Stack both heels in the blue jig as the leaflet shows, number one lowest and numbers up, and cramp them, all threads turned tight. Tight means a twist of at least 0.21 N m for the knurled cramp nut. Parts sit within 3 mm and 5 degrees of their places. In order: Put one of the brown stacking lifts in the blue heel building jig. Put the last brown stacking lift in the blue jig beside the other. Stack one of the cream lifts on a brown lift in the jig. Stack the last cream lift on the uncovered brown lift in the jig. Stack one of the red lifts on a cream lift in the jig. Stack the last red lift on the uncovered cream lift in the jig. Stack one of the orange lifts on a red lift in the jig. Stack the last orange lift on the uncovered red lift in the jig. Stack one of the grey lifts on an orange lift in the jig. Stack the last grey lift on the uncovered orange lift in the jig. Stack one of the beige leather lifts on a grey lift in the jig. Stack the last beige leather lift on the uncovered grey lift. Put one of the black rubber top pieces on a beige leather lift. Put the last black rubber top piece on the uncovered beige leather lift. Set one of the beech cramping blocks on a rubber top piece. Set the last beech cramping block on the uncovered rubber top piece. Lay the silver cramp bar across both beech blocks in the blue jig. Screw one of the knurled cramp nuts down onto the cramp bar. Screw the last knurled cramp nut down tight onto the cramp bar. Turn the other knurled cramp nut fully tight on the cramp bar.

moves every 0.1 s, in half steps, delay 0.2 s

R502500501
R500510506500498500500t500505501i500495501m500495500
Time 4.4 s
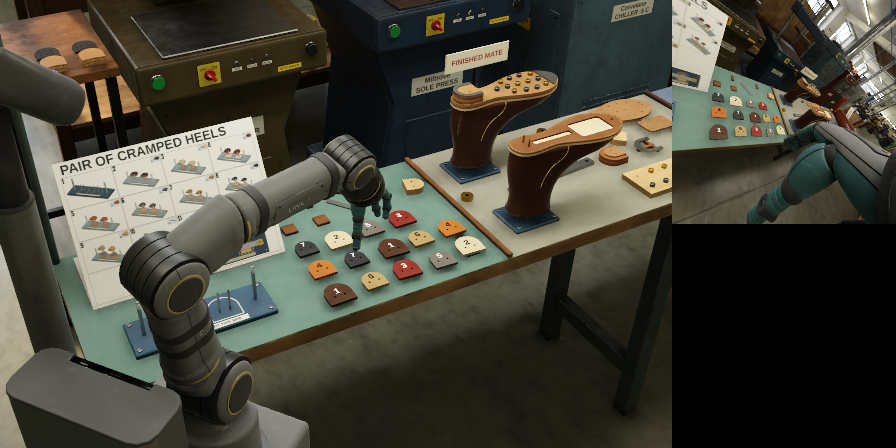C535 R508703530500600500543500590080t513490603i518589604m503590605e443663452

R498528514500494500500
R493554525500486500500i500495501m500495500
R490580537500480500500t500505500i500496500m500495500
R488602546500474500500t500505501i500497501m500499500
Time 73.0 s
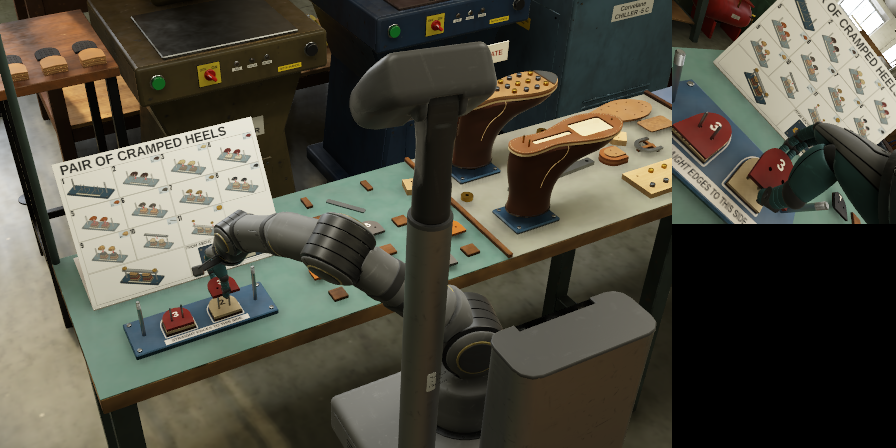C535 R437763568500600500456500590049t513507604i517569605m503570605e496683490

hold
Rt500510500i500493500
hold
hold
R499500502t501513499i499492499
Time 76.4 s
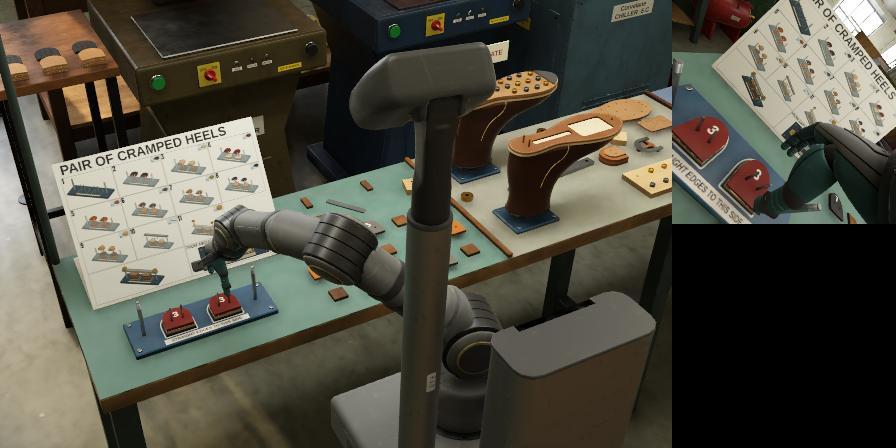C535 R440756569500600500456500590064t512500604i517578605m503577605e500679490

R615488566
R617496566
R619500567
R619500565
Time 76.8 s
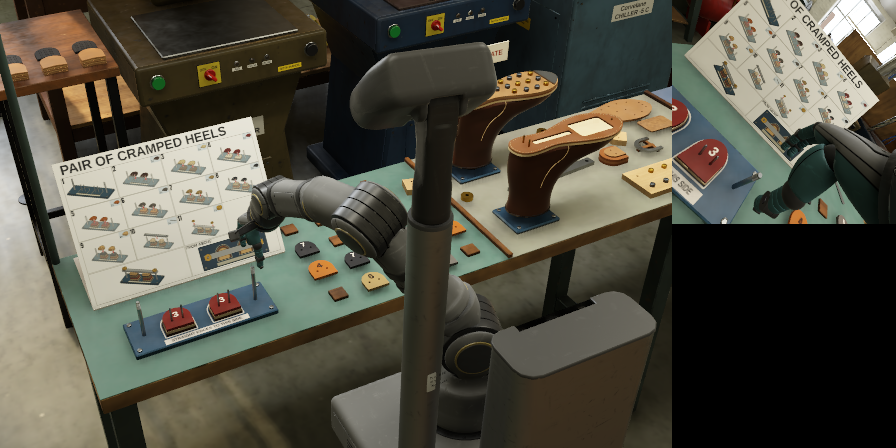C535 R458750579500600500456500590063t512501604i517577605m503577605e511671497

R619500565
R619498567
R619498567e543494542
R619498567e537498541
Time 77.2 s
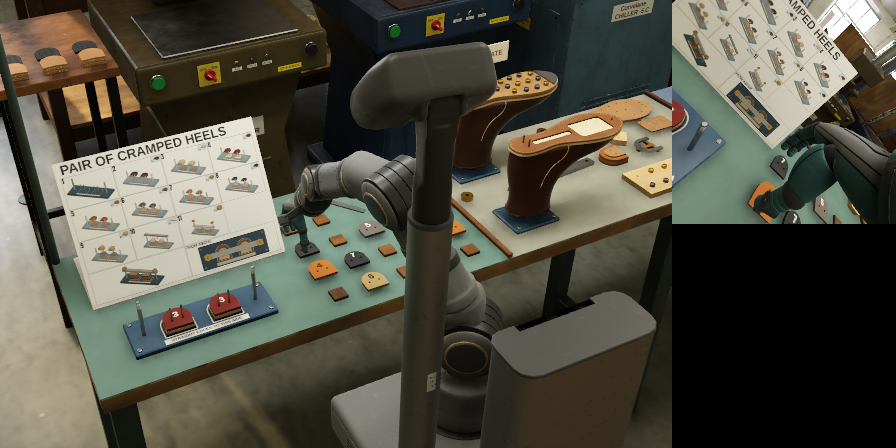C535 R480750591500600500456500590063t512501604i517577605m503577605e522667506

R618500564500498500500e532502542
R619500565
R619500567
R619500567
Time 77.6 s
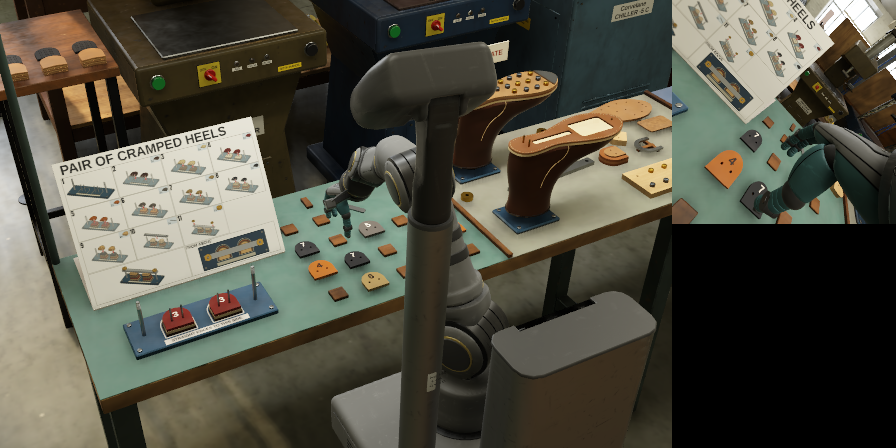C535 R501750602500600500455500589063t512501604i517577605m503577605e528667514

R619500567
R619500565
R618506564
R616514564
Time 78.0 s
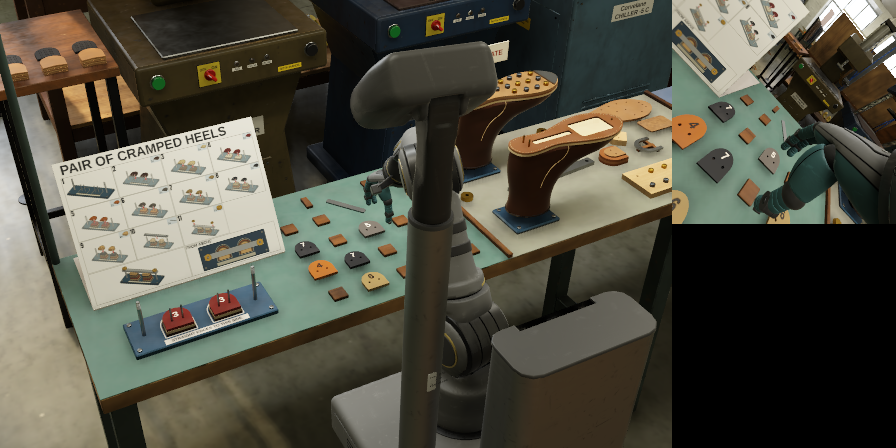C535 R522750614500600500455500589063t512501604i517577605m503577605e533670523

R612530563e529550572
R606548559
R594566552
R579576544
